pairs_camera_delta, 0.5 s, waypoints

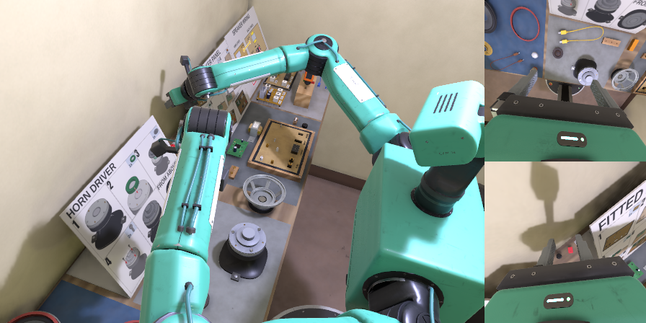R -226 -196 1256, -53 16 83, 74 -38 55, 42. L -85 95 802, -12 73 67, 30 -62 73, 110. Base. Camera 950, 12 -73 -67

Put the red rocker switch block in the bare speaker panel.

R: position x=-19 y=+118 z=+107 rotation rx=+0.3 ry=-0.1 rz=+0.0 | L: position x=+0 y=+0 z=+0 rotation rx=+0.1 ry=+0.0 rz=+0.0 | base forward=+0 left=+0 turn_left=+0.0
